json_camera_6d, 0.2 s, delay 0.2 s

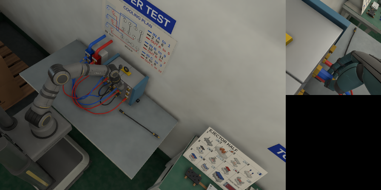R -168 -59 1434, -32 6 95, 61 78 15, 10, tips 11 28 104, 18 52 105, 4 50 105. Base. Camera 1392, 19 -50 -84
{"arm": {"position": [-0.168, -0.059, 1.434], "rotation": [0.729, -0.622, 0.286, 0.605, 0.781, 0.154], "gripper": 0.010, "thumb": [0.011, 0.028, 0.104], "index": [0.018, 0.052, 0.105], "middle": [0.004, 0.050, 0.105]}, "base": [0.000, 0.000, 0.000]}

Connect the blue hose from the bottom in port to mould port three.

{"arm": {"position": [-0.170, -0.058, 1.433], "rotation": [0.726, -0.629, 0.277, 0.611, 0.775, 0.159], "gripper": 0.000, "thumb": [0.015, 0.049, 0.096], "index": [0.017, 0.039, 0.101], "middle": [0.004, 0.042, 0.102]}, "base": [0.000, 0.000, 0.000]}
